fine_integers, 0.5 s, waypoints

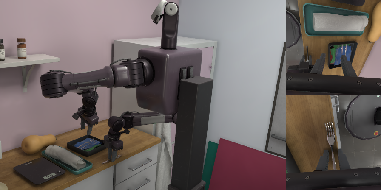R 346 40 895, 9 1 -100, -99 8 -9, 22. L 416 164 1073, 35 -17 -92, 94 3 35, 40. Base. Camera -739 1156 1708, 60 -75 -27, -77 -64 6
34643,3995,89489,-20821,22546,-890,2226,41649,16413,107339,19558,19472,1770,3953,0,0,0

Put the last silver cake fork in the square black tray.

34642,3979,89386,-20816,22541,-892,1826,41652,16423,107338,19561,19474,1777,3953,0,-3,-2
